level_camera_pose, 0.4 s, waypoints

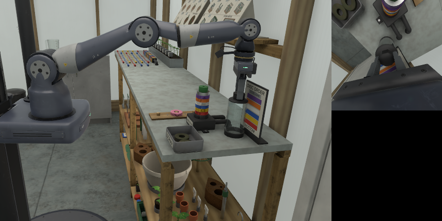R 272 277 943, 0 100 0, 11 0 99, 38. Base. Camera 434, 1 35 94, 100 -4 0
R568569486500600500511500599038 B500500500

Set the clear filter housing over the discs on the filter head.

R566565485500600500487500599029
